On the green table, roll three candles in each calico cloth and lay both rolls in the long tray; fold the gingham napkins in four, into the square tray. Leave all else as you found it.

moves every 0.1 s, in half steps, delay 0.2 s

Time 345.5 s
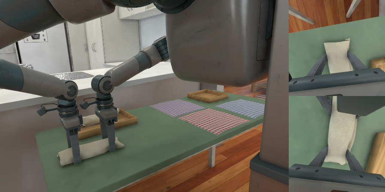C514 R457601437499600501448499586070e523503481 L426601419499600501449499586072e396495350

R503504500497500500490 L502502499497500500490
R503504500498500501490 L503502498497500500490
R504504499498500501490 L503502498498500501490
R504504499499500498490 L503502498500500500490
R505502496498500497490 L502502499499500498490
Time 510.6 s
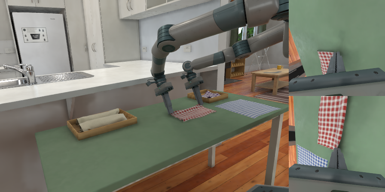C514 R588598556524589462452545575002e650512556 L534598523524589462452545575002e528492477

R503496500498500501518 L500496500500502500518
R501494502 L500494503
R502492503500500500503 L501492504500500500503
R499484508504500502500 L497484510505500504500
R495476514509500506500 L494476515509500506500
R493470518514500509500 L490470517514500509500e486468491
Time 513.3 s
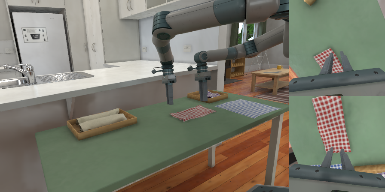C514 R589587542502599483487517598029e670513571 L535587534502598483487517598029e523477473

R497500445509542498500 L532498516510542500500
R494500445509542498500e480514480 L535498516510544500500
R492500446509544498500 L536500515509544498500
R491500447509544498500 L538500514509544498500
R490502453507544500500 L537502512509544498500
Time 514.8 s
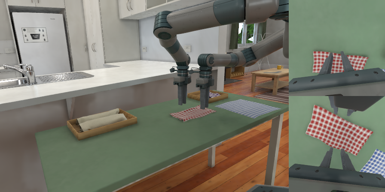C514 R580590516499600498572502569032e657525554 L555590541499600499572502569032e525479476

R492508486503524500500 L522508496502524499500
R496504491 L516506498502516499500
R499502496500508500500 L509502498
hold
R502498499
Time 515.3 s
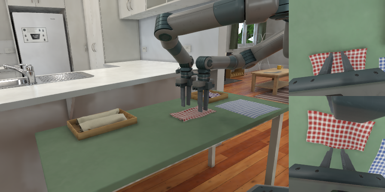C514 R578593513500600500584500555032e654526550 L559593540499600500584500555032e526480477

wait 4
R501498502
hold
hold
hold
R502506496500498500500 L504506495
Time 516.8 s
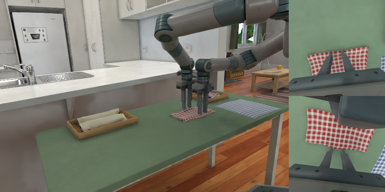C514 R577597511500600500583500556032e654528548 L561597539500600500584500554035e526482477

L502510499
R502504499500498500500 L502504499500500500497
L502502499500500500496
hold
L502498499500500500503
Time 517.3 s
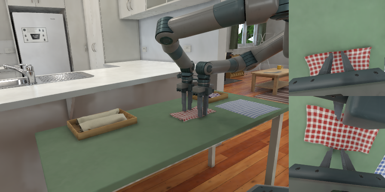C514 R577600511500600500582500558032e654529547 L561600538500600500584500554031e527484477

hold
hold
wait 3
L503500500
L503502500
L504504499
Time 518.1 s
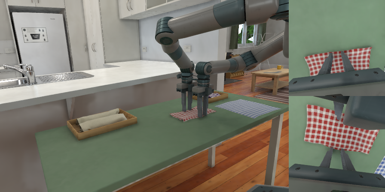C514 R577600511500600500581500558032e654529547 L560600538500600500584500554034e527484477

L502504499500500500492
L502504499
L502506499500500500490
L502504499500500500503
hold
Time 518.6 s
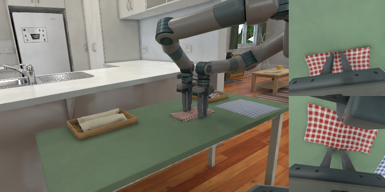C514 R577599511500600500581500558032e654529547 L561600539500600500584500553020e527485477

hold
L502502499500500500493
hold
hold
hold
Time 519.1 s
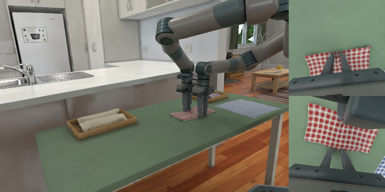C514 R577600511500600500581500558032e654529547 L561600539500600500585500553022e527485477

L502502499500500500495
hold
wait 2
L500504497501500502494
hold
L503502498
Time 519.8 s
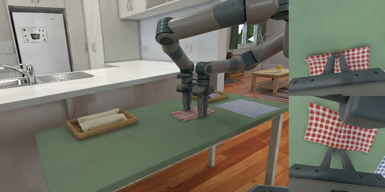C514 R577600511500600500581500558032e654529547 L561600539500600500585500553012e527485477

hold
L503502498500500500496
hold
hold
hold
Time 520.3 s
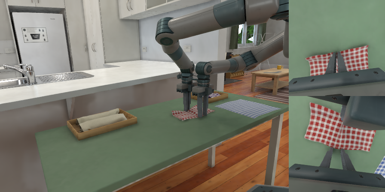C514 R577600511500600500581500558032e654529547 L561600539500600500585500553007e527485477

L502504499500500500495
hold
L502502499
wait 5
R499500506498504501500
R497502512498508501500
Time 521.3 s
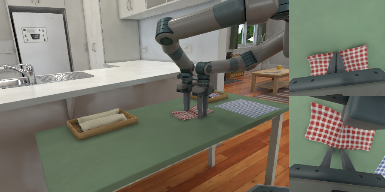C514 R577600511500600500581500558032e654529547 L561600539500600500585500553002e527485477

hold
hold
R500498503500502500500
hold
hold
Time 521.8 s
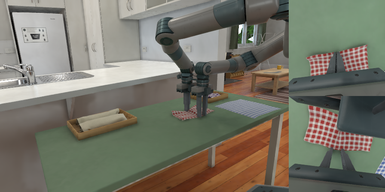C514 R576600513500600500583501555032e654529547 L561600539500600500585500553002e527485477

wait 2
R502500499
R502502499
R503504498
R501504502
R499504506
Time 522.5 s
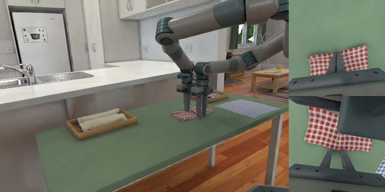C514 R576600513500600500584500555032e654529547 L561600539500600500585500553002e527485477

R497504510
R496502511
R495502514
R495502514
R496502511
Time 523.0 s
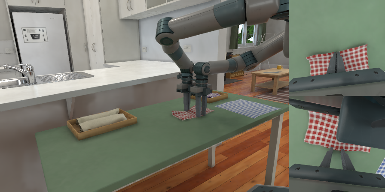C514 R575600514500600500583500555032e654529547 L561600539500600500585500553002e527485477

R498502507
hold
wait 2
R501494502
R501492502500500500500
R504492499
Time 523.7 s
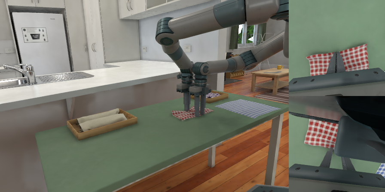C514 R574600515500600500583500555032e653528547 L561600539500600500585500553002e527485477

R506494495
R508498491
R507500490
R507500492
hold
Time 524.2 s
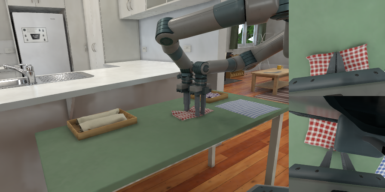C514 R575599515500600500583500555032e653528547 L561600539500600500585500553002e527485477

hold
hold
R503500500500500500508
hold
hold
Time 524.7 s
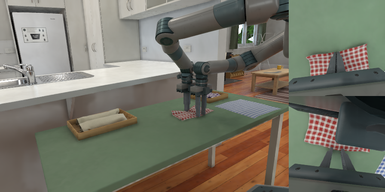C514 R575600514500600500583500555034e654528547 L561600539500600500585500553002e527485477

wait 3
R502500499
R502504499
R502508499
R503508500
R503510500500500500493
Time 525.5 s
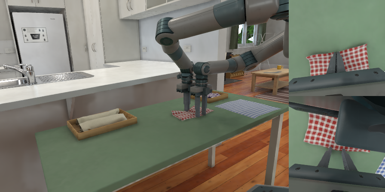C514 R575600514500600500583500555040e654529547 L561600539500600500585500553002e527485477

hold
R503508500
R503506500500500500500
R503506500500500500497
hold
hold
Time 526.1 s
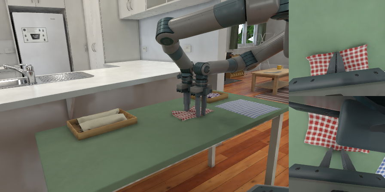C514 R575600514500600500583500555033e654529547 L561600539500600500585500553002e527485477

hold
R503506500500500500495
hold
hold
hold
R503506500499500498496
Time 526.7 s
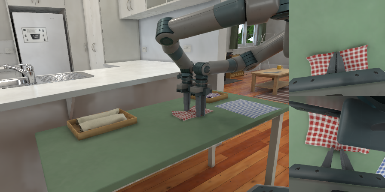C514 R575600514500600500583500555027e653529547 L561600539500600500585500553002e527485477

hold
hold
R504508502500500500500
R504508502500500500495
R506506501
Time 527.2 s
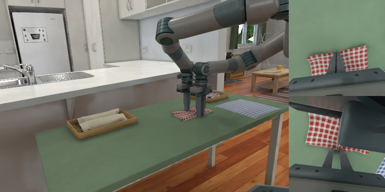C514 R575600514500600500583500555023e653529546 L561600539500600500585500553002e527485477

hold
hold
R503508500500500500496
hold
hold
R504506499
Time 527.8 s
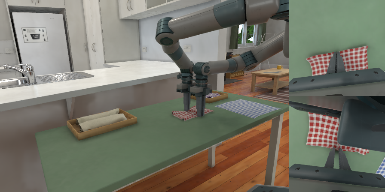C514 R575600514500600500583500555015e653529547 L561600539500600500585500553002e527485477

R504506499499500498495
hold
hold
R504508502
R504508502500500500496
hold
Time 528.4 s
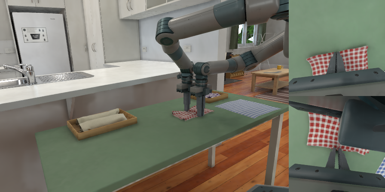C514 R575600514500600500583500555011e653529546 L561600539500600500585500553002e527485477

R503506500500500500503
hold
R503506500500502500495
hold
R504508499
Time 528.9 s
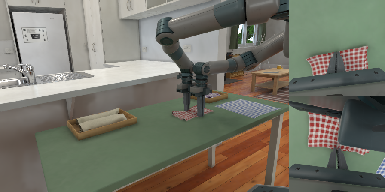C514 R575600514500600500583500555002e653529547 L561600539500600500585500553002e527485477

hold
R504506499
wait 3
R504502502499498498500 L500500497492498496500
R505498504498498497500 L499498498487498492500
R502496506 L500498500484498492500
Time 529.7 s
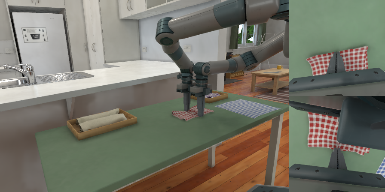C514 R575600514500600501583500555002e654529547 L561600538501600499585500553002e527485477

R500496510 L503498500487500492500
R495498514 L503498500491500494500
R494498515 L503498500494500495500
R492498513 L502500499
R493498510 L502500499496500498500
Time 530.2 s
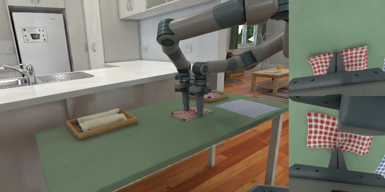C514 R574600516501600500583499556002e653528547 L560600539506599491584500554002e529486480

R498502507
R500506503
hold
hold
hold
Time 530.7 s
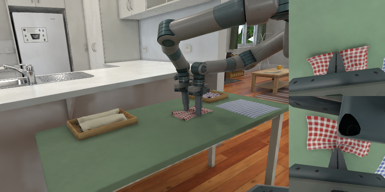C514 R573600518501600500583499556002e652527547 L560600539507599489584500554002e529486480

R503504500
R503502500
hold
R503500500
R503500500500500500510
R503500500500500500508
hold
R503502500
hold
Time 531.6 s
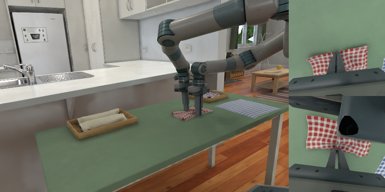C514 R573600518501600500583499556009e652527547 L560600539507599489584500554002e529486480

R503504500
R503504500500500500510
R503502500
hold
R502500499
R502500499500500500511
hold
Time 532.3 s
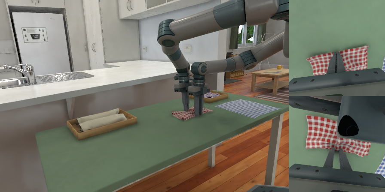C514 R573600518501600500583499556019e653528547 L560600539507599489584500554002e529486480

hold
hold
R502500499500500500510
hold
hold
hold
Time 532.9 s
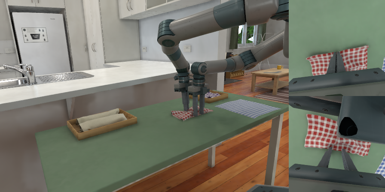C514 R573600518501600500583499556040e652527547 L560600539507599489584500554002e529486480

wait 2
R503494498501502502500
R505492496500502503497
R507492492
R509496488500500503497
R509498486
R509500486500500500500
hold
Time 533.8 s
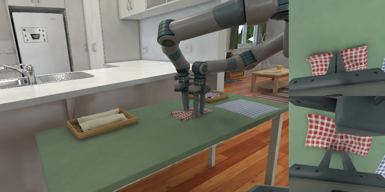C514 R574599517499600500584501555036e654528547 L560600539507599489584500554002e529486480

hold
hold
R504498499
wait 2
R503500500
R502502499
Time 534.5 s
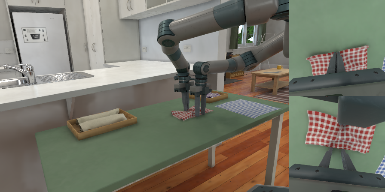C514 R575600515500600500584500555036e654529547 L560600539507599489584500554002e529486480

R501502502
R501502502
R501500504
R499498506
R498498507
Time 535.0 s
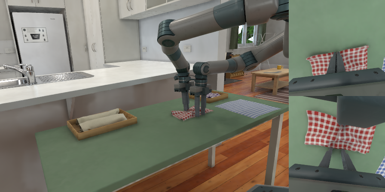C514 R575600515500600500584500555036e654529547 L560600539507599489584500554002e529486480

R498498507
R496498505
R496498505
R496498505
hold
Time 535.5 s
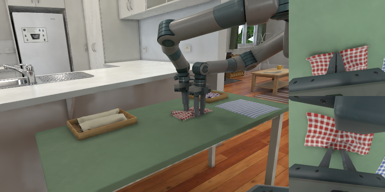C514 R574600517500600500584500555036e653528547 L560600539507599489584500554002e529486480

hold
R501498502
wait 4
R503500500
R503504500
R503506500
R503506500502500499494
hold
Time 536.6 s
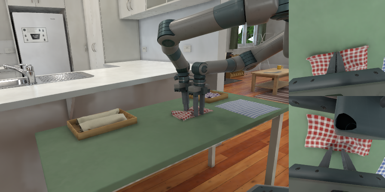C514 R573600517500600500584500555036e653528547 L560600539507599489584500554002e529486480

hold
hold
R504504499500500500497
hold
R504504499500500500495
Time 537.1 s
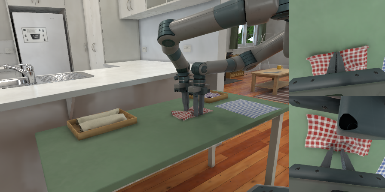C514 R573600517500600500584500555027e653528546 L560600539507599489584500554002e529486480

hold
R504504499500500500495
hold
R504504499500500500494
hold
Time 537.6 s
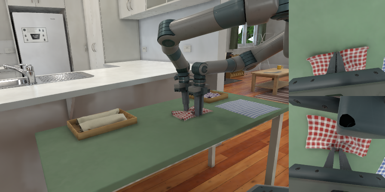C514 R573600517500600500583500555018e653528547 L560600539507599489584500554002e529486480

R503504500500500500496
hold
R503506500500500500495
R503504500
hold
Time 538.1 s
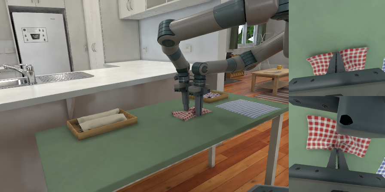C514 R573600517500600501583500555002e653528547 L560600539507599489584500554002e529486480

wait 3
R504500499499502498500 L502496499501500502500
R504496499 L501494502504500502500
R505490496499504498500 L500488503505500504500
R505484496 L500482503506500505500
R506478495 L500478503506500505500
R506474495 L501476502508500504500
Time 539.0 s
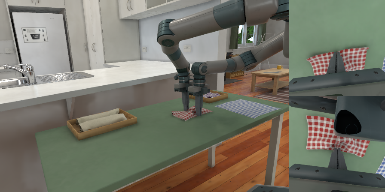C514 R573600517500600500584500554002e653528547 L560599539506599491584500554002e528485479

R505472496 L500472503508500504500
R505470496 L500470503506500505500
R505468496 L500470503505500504500
R506468495 L500470503505500504500
R505470494 L500470503505500504500
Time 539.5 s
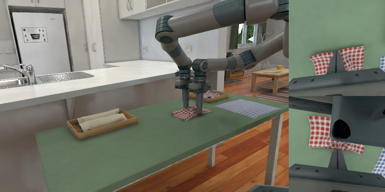C514 R574595517500600500584500554002e653527548 L560595540503600496584500554002e527482478

R504474495 L500472503505500504500
R504480495 L501478502
R502484496 L503484500
R503490498 L503490500501500502500
hold
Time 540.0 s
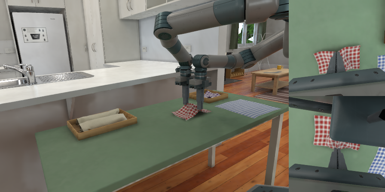C514 R575590516500600500584500554002e653525549 L559589540500600499584500554002e525478476

hold
hold
hold
R502492499 L501492502
R503486498 L501486502
R505476496 L500476503
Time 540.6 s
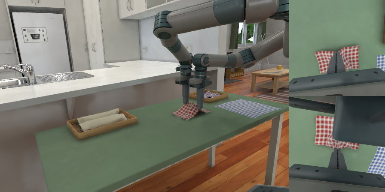C514 R575589516501600500584500554002e652525549 L559588540500600500584500554002e525478476

R505466496 L500468503502502499500e498478501
R505460496 L501462504e498474501
R505458496 L500460503e496476495
R505458496 L501458502
R505458496498500501500 L501458502
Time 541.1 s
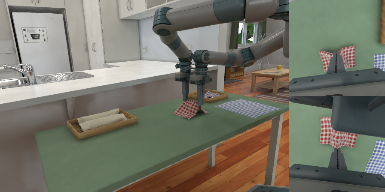C514 R575583515500600500584500553002e652523550 L559583541500600500585500553002e524473475

R504458495e492484513 L503458500
R503454498e488470521 L503454500
R503452498500500500500e485456526 L501452502
R502448499e486454521 L501448502e499468498
R503450498e488460517 L502448499
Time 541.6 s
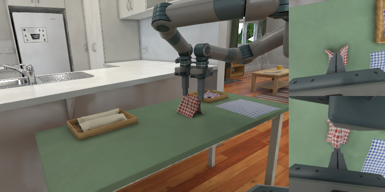C514 R575574515499600500585501553002e650517553 L559574541500600500585499553002e523469473

R505452496e489458516 L502448499
R504454499e490450520 L502452499
R504456499e490454517 L501456502
R504462499e491466512 L501462502
R503468498e495480506 L501466502
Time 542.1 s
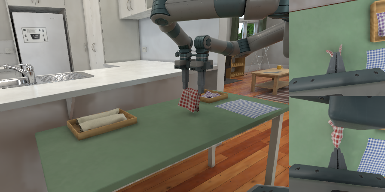C514 R575564515500600500585500553002e648508557 L559564541501600500585499553002e522462472

R503474498e495478506 L503474500
R503480498e495476506 L503482500
Re496482505
hold
L500496500
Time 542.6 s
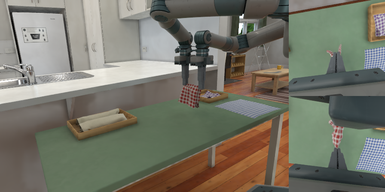C514 R575560515500600500585500553002e647503559 L559560541501600500585499553002e522460471

hold
hold
hold
L503498500
hold
